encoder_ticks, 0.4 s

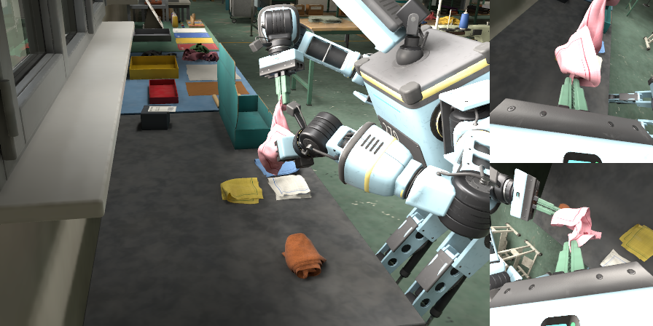R joints 139 23 -83 94 118 -74 33, 467 31 349, 2 50 -87, 67 -65 -36, 2. L joints 102 62 -65 113 120 -57 -40, 485 157 245, 11 -82 -57, -99 -13 0, 3. Torso joints 398. Base. Camera 792 1245 710, -17 -90 -40, -98 18 2
3630,2307,1100,3120,3394,1209,2421,2,3211,2752,1306,3330,3417,1396,1594,3,398,0,0,2048

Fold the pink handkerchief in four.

3577,2368,1123,3190,3347,1261,2306,15,3322,2741,1295,3350,3329,1321,1800,0,398,0,0,2048
